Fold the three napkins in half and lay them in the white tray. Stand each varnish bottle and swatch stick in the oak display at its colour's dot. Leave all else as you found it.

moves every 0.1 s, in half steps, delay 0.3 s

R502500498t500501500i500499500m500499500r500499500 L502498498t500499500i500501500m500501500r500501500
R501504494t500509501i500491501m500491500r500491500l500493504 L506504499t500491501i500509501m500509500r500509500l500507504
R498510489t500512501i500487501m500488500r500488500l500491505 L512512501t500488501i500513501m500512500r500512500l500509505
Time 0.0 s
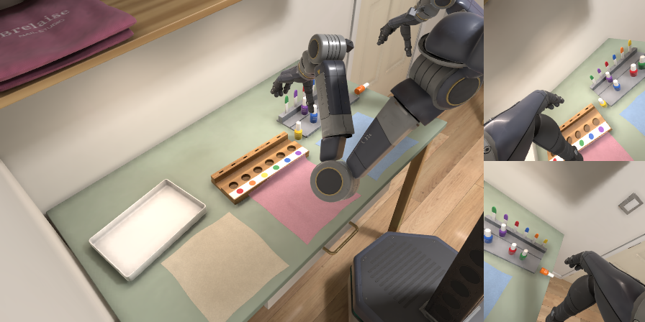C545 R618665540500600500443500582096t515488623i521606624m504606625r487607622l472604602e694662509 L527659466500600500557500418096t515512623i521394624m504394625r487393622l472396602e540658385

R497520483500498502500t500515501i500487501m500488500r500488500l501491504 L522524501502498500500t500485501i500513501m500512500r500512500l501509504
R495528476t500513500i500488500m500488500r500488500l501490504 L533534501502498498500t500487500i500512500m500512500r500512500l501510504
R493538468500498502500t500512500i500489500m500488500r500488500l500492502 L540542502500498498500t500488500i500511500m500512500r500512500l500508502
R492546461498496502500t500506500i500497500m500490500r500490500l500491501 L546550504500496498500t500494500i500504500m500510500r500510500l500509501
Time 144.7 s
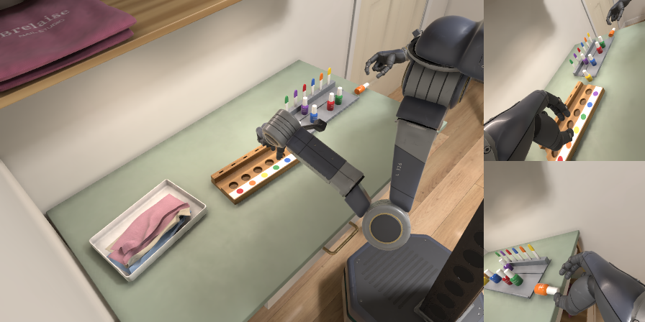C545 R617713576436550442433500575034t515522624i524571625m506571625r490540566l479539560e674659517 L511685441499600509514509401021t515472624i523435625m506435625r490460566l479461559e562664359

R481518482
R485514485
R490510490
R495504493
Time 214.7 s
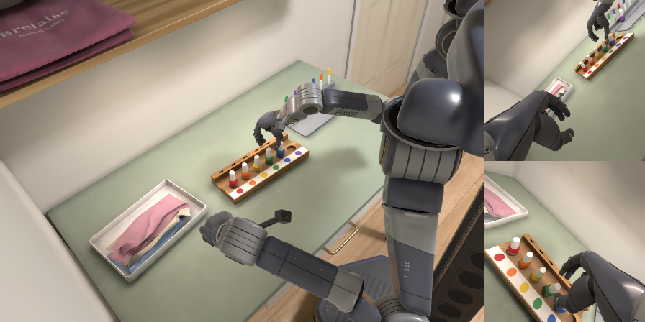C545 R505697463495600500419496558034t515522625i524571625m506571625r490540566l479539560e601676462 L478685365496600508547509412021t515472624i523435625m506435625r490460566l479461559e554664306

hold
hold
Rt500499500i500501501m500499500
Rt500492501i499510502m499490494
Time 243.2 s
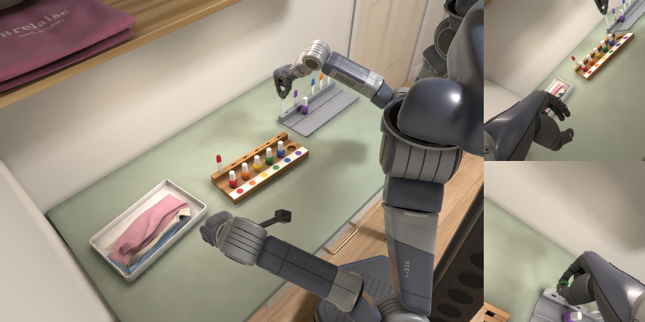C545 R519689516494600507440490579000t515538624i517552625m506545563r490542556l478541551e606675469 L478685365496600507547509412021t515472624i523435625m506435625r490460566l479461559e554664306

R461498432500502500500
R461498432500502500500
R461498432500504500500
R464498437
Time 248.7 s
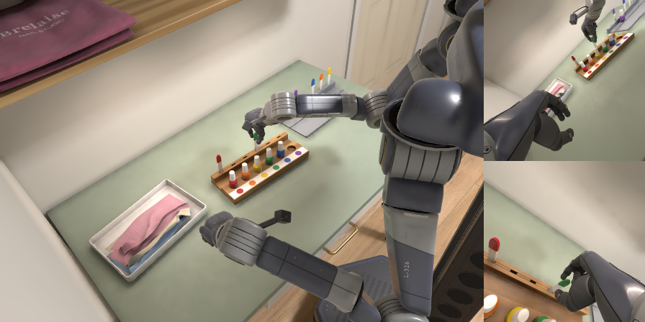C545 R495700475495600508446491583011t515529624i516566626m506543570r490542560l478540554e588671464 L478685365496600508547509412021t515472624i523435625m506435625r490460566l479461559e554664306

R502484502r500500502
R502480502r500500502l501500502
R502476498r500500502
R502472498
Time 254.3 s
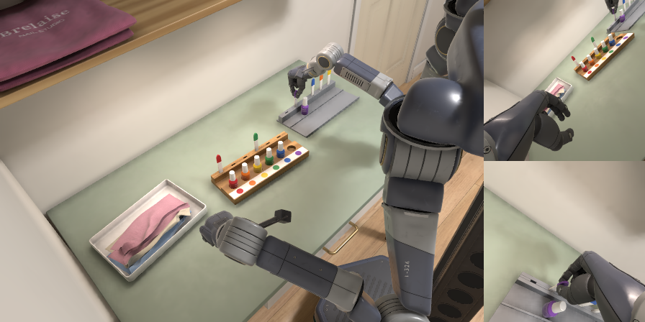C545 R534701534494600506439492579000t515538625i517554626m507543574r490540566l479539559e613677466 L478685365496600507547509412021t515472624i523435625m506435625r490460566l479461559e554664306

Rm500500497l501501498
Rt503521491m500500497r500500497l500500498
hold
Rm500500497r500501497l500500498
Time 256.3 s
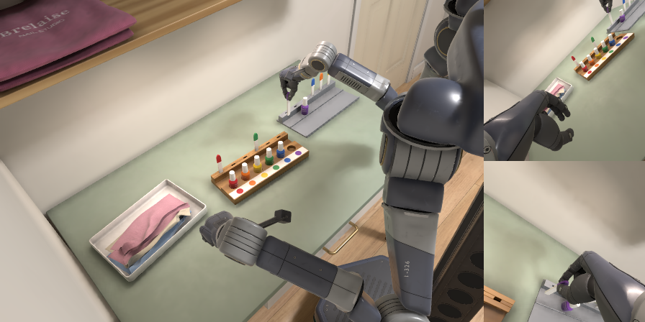C545 R524689512495600507442492581000t515539624i517553626m507545563r490544556l478542551e609677465 L478685365496600507547509412021t515472624i523435625m506435625r490460566l479461559e554664306

R481498455500502500500
R485500464
R488504471498502500500
R492508478
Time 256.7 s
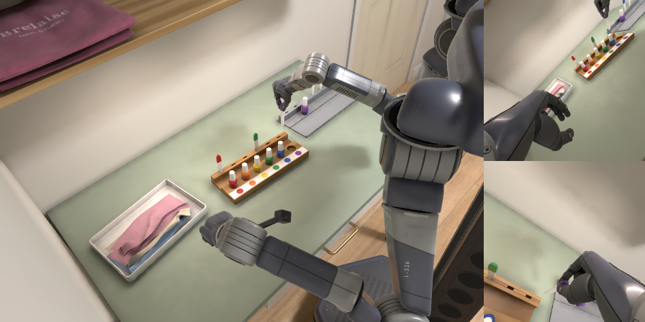C545 R518689498495600507444491582000t515539624i517553626m507545563r490544556l478542551e605676465 L478685365496600507547509412021t515472624i523435625m506435625r490460566l479461559e554664306

R497510485
R499514494
R502514500
R504510501
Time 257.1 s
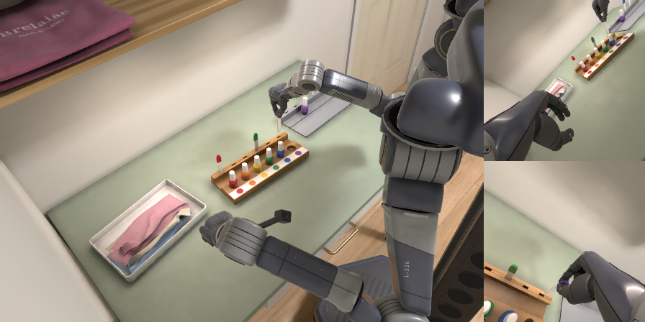C545 R515690491495600507445492583000t515539624i517553626m507545563r490544556l478542551e603676465 L478685365496600508547509412021t515472624i523435625m506435625r490460566l479461559e554664306

R502506500
R502502500
hold
hold
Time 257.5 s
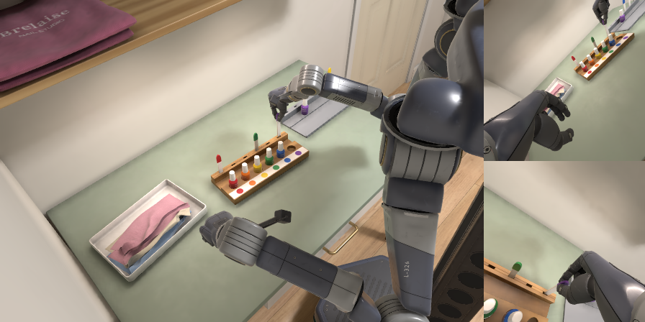C545 R515693491495600507445492583000t515539624i517553626m507545563r490544556l478542551e604676464 L478685365496600507547509412021t515472624i523435625m506435625r490460566l479461559e554664306

hold
R500500500
hold
R500502500
R502504500
R502504498
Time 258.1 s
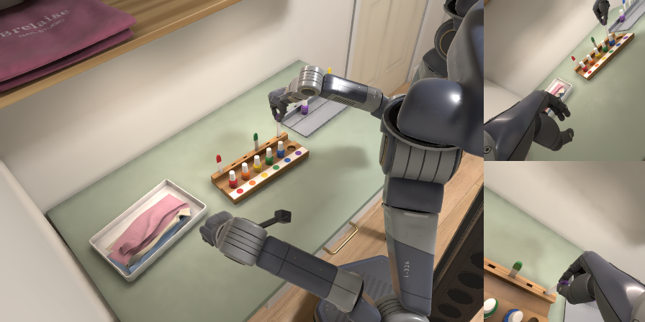C545 R515693491495600506445492583000t515539624i517553626m507545563r490544556l478542551e604676464 L478685365496600508547509412021t515472624i523435625m506435625r490460566l479461559e554664306

R502504500
R502504500
R504506501
hold
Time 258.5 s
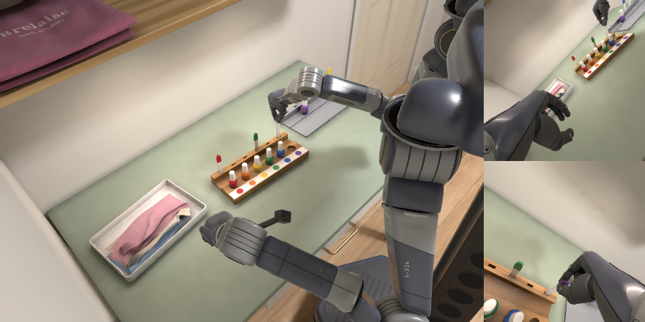C545 R514694491495600507445492583000t515539624i517553626m507545563r490544556l478542551e604677464 L478685365496600508547509412021t515472624i523435625m506435625r490460566l479461559e554664306

hold
hold
R502500500
R502504500
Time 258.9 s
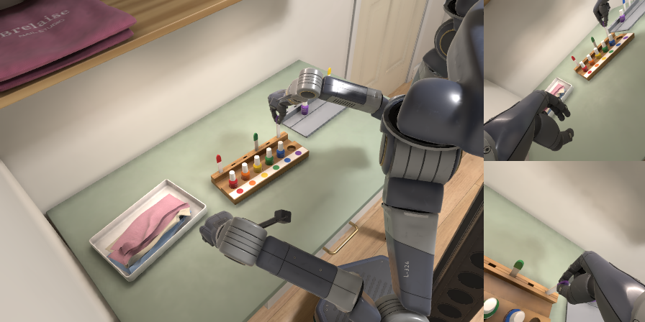C545 R514695491495600507445492583000t515539624i517553626m507545563r490544556l478542551e605677463 L478685365496600508547509412021t515472624i523435625m506435625r490460566l479461559e554664306

R502506500t505521491
R502508500
R502510500
R502512498
R502512498
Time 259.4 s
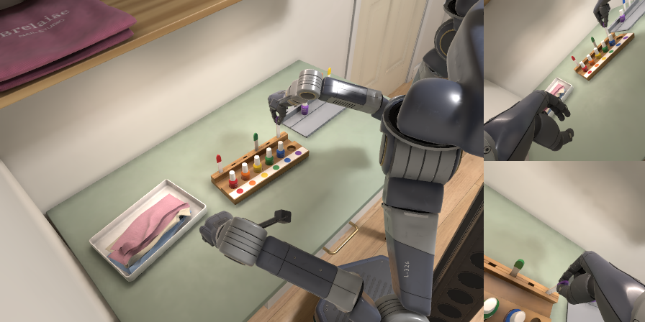C545 R514696491495600506445492583000t515539624i517553626m507545563r490544556l478542551e605677463 L478685365496600508547509412021t515472624i523435625m506435625r490460566l479461559e554664306

R502510500
R502506500
R504504501
hold
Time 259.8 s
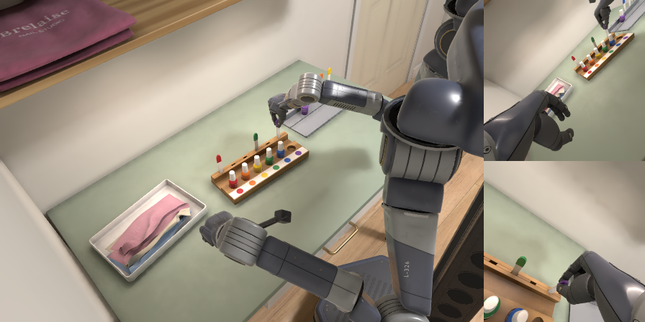C545 R514699490495600506445492583000t516539624i517553626m507545563r490544556l478542551e606677462 L478685365496600508547509412021t515472624i523435625m506435625r490460566l479461559e554664306

hold
hold
hold
Rt503516494i503483493
Rt501505498i501494498
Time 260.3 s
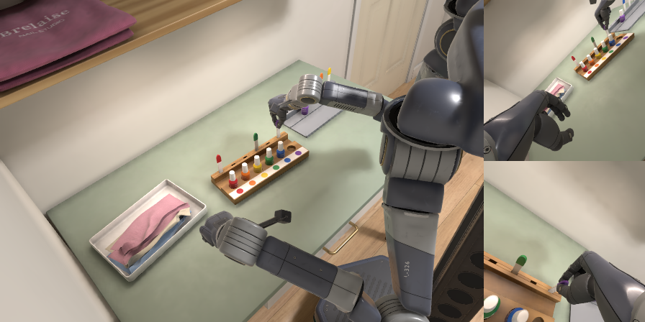C545 R514700490495600507445492583000t516539624i517553626m507545563r490544556l478542551e606678461 L478685365496600508547509412021t515472624i523435625m506435625r490460566l479461559e554664306

Rt500499500i499501500
Rt500498500i498502500
Rt500497500i499503500
Rt500496500i499504500
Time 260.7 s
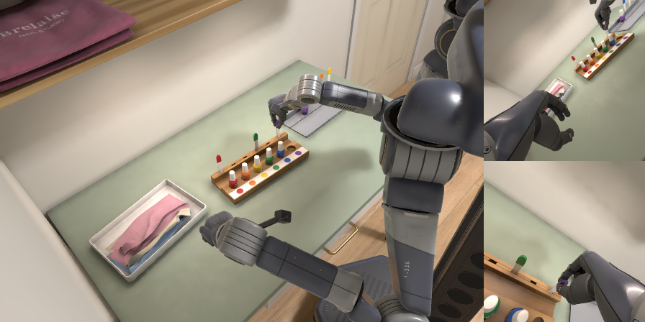C545 R514700491495600507445492583000t516538624i518554626m507545563r490544556l478542551e606678461 L478685365496600508547509412021t515472624i523435625m506435625r490460566l479461559e554664306

Rt500490500i498511499m500498503r500498503l500498504
Rt500493500i499509499m500499504r500499503l500499503
Rm500500505r500498506l501498505
Rm500500504r500500504l501499503
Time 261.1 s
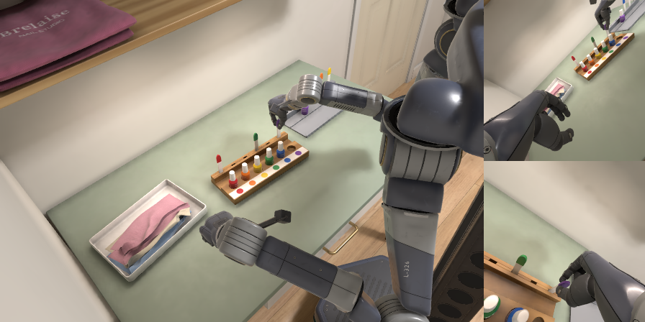C545 R514700490495600506445492583002t516534624i516558626m507545563r490543556l478542551e606678461 L478685365496600508547509412021t515472624i523435625m506435625r490460566l479461559e554664306

Rm500498505r500500503l500500503
R502494500m500498504r500500502l500500503
R502490500m500499503r500500502l500500502
R502484500
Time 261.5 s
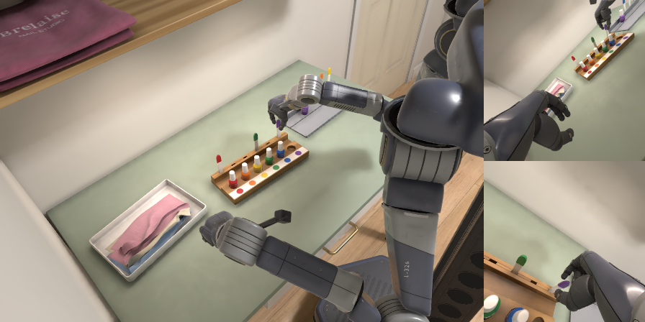C545 R514700490495600507445492583012t516528624i516566625m507544569r490542562l478539556e606678461 L478685365496600508547509412021t515472624i523435625m506435625r490460566l479461559e554664306

R502480500m500501501r500499501l501500501
R502474500m499501501r500499501
R502472500
R502474500m500501501r500499501
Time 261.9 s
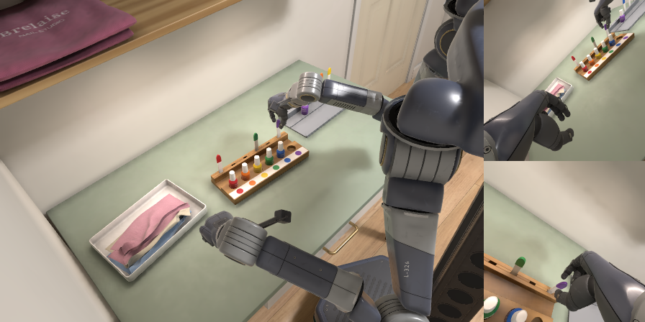C545 R514698491495600506445492583011t516528624i516566625m507542573r490542564l478540558e606677462 L478685365496600508547509412021t515472624i523435625m506435625r490460566l479461559e554664306

R502478500
R502482498
R502488498
R502494500
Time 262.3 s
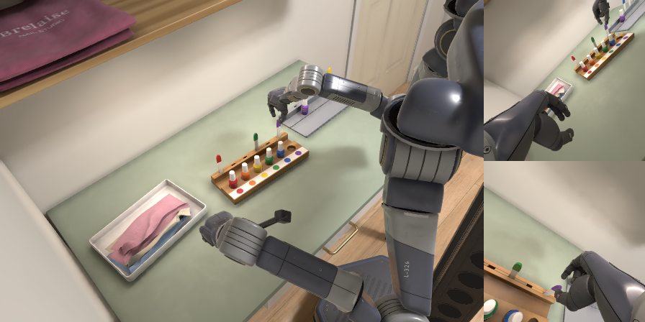C545 R514692491495600507445492583012t516528624i516566625m506543574r490540566l479539559e604676464 L478685365496600508547509412021t515472624i523435625m506435625r490460566l479461559e554664306

hold
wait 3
R503500503
hold
hold
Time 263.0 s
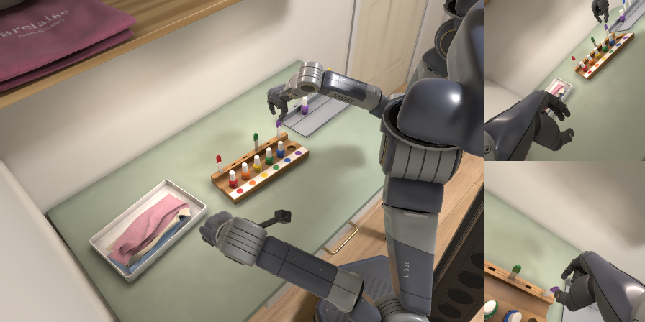C545 R514690490495600506445492583012t516528624i516566625m507544574r490540566l479539559e602676465 L478685365496600508547509412021t515472624i523435625m506435625r490460566l479461559e554664306

hold
R508498510
R516496520
R524496534
R531494545502498500500
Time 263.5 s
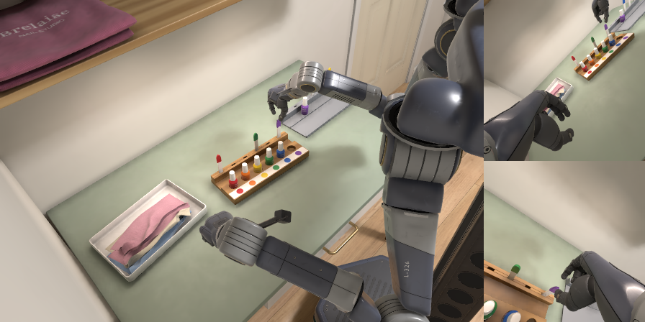C545 R514690491495600506445492583012t516528624i516566625m507544574r490540566l479539559e603676464 L478685365496600508547509412021t515472624i523435625m506435625r490460566l479461559e554664306

R539494555
R546492565
R547492569500498500500e523500507
R547492569
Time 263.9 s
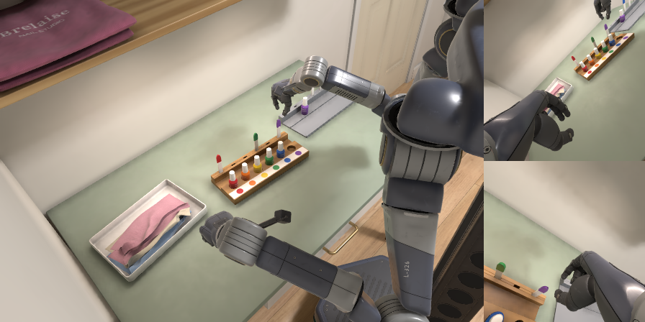C545 R519689498495600507444492583012t516528624i516566625m507544574r490540566l479539559e606677464 L478685365496600508547509412021t515472624i523435625m506435625r490460566l479461559e554664306

R547492569500498500500
R545494569
R545496569
R547500569500498500500
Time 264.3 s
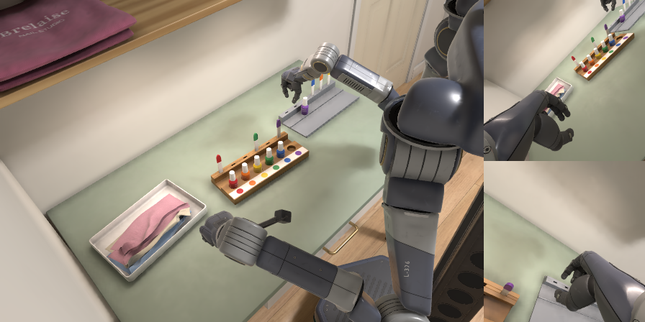C545 R528688513495600507443491582012t516528624i516566625m507544574r490540566l479539559e611677464 L478685365496600508547509412021t515472624i523435625m506435625r490460566l479461559e554664306

R547502569
R547502569
R547502567502498502500
R545504567
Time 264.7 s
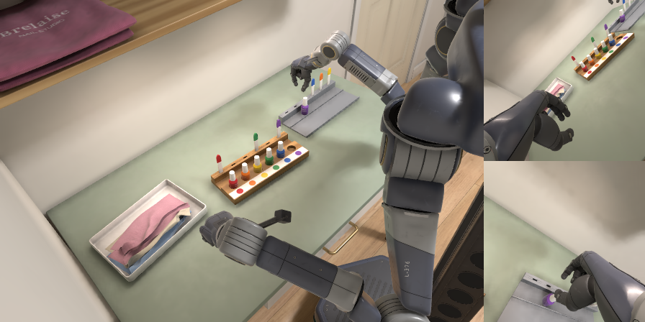C545 R538687528495600507442492581012t516528624i516566625m507544574r490540566l479539559e613677467 L478685365496600508547509412021t515472624i523435625m506435625r490460566l479461559e554664306

R544512564e513492525
R539524555500498500500
R525540534
R510548512
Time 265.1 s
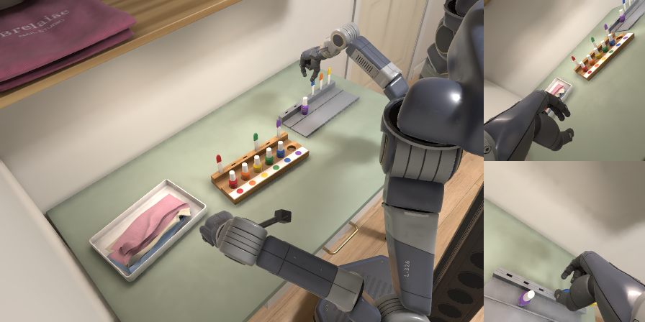C545 R548688544494600507441491580012t516528624i516566625m507544574r490540566l479539559e615675470 L478685365496600508547509412021t515472624i523435625m506435625r490460566l479461559e554664306

R502542500
R500530498
R500516498
hold
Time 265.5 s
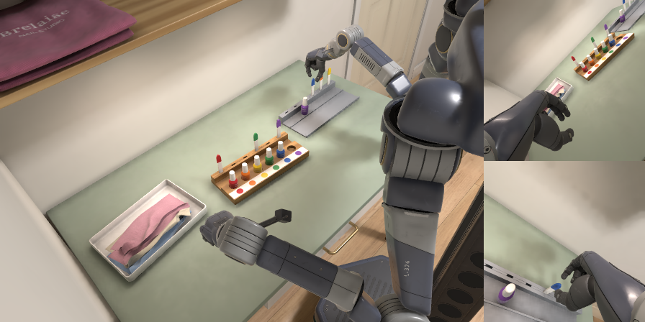C545 R553696552494600506440492580012t516528624i516566625m507544574r490540566l479539559e617675471 L478685366496600507547509412021t515472624i523435625m506435625r490460566l479461559e554664306

hold
hold
hold
hold
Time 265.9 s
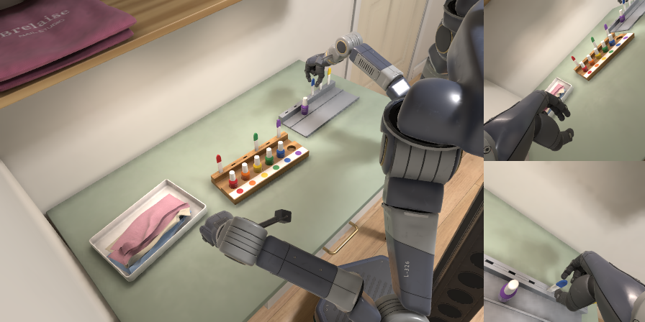C545 R553701552494600507440491580012t516528624i516566625m507544574r490540566l479539559e617676470 L478685365496600507547509412021t515472624i523435625m506435625r490460566l479461559e554664306

R500498498
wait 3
Rt500505500i500496500
hold
Ri500496500
Rt499504500i500496500
Rt499504500i500496500
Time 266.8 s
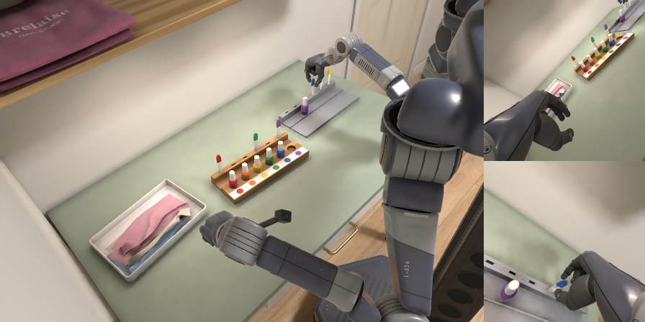C545 R553701552494600507440491580008t516531624i516564625m507544574r490540566l479539559e617676470 L478685365496600507547509412021t515472624i523435625m506435625r490460566l479461559e554664306

Rt499504500i500496500
Rt500504500i500495500
Rt500504500i500495500
Rt500505500i500495500
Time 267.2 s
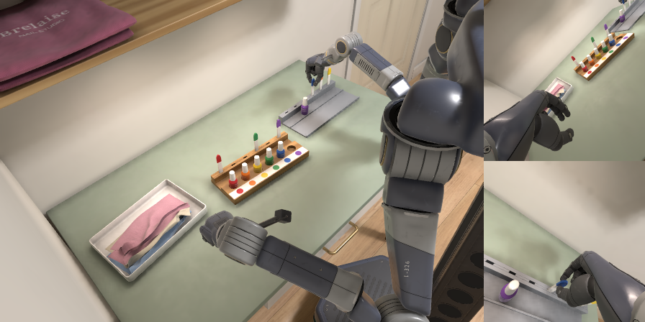C545 R553701552494600507440491580001t515536624i516559625m507544574r490540566l479539559e617676470 L478685365496600507547509412021t515472624i523435625m506435625r490460566l479461559e554664306

Rt501503499i501496499
Rt501511496i502489496m500500498r500501498l500500499
Rt502518492i503482491m500500497r500500497l500500497
Rt503521491i504480491m500500497r500500497
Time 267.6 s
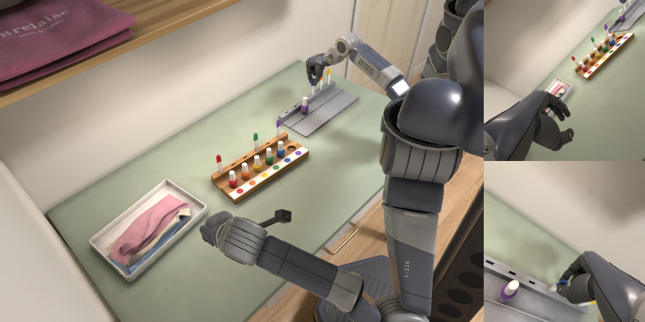C545 R553701552494600507440491580000t515539625i516556626m507544574r490540566l479539559e617676470 L478685365496600507547509412021t515472624i523435625m506435625r490460566l479461559e554664306

Rt503521491i504480491m500500497r500500497l501500497
Rm500500497r500500497
Rm500500497r500500497l501501498
Rm500500497r500500497l500500498
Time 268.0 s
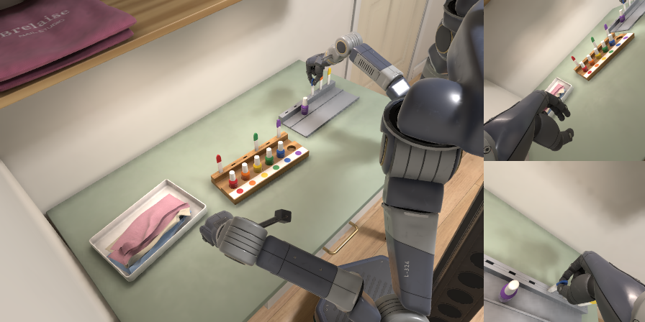C545 R553701552494600507440491580000t515540624i516554625m507544571r490540563l479540557e617676470 L478685365496600507547509412021t515472624i523435625m506435625r490460566l479461559e554664306

R502494500
R502484500m500500497r500501497l500500498
R502474498
R500468498m500500497l500501498
